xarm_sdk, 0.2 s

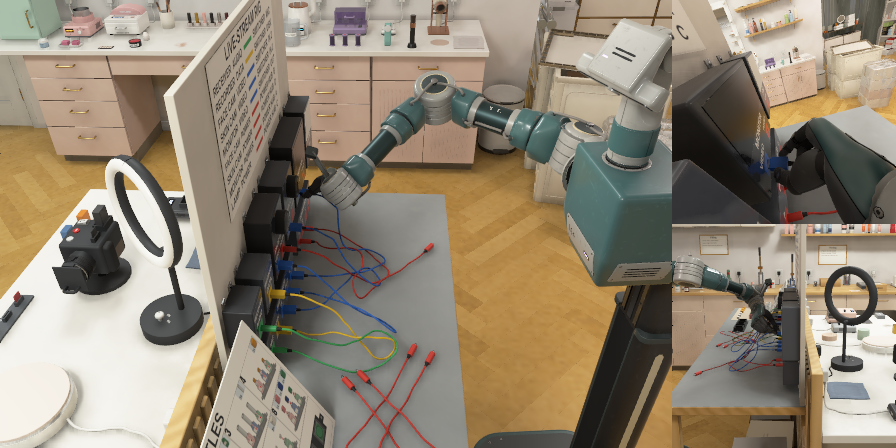R 635 -364 179, 65 -42 -64, -53 -85 2, 6, tips 12 32 124, 15 62 126, 7 45 62, -10 43 56, -22 42 50. Base. Camera 577 896 972, 0 -81 -58, -100 3 -3
arm.set_servo_cartesian([634.6, -363.9, 179.1, 178.3, -50.3, -30.7])
arm.set_gripper_position(55)
arm.move_thumb(12.3, 32.1, 123.9)
arm.move_index(15.3, 61.8, 125.7)
arm.move_middle(6.8, 44.7, 62.3)
arm.move_ring(-10.0, 43.3, 55.7)
arm.move_little(-21.9, 41.8, 50.4)
base.move(0.0, 0.0, 0.0)

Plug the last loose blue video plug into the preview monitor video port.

arm.set_servo_cartesian([634.0, -366.5, 178.1, 177.9, -50.2, -30.7])
arm.set_gripper_position(0)
arm.move_thumb(16.2, 41.1, 121.9)
arm.move_index(17.3, 52.8, 123.7)
arm.move_middle(6.7, 44.3, 62.9)
arm.move_ring(-10.5, 42.8, 55.6)
arm.move_little(-21.5, 41.9, 50.3)
base.move(0.0, -0.1, 0.0)
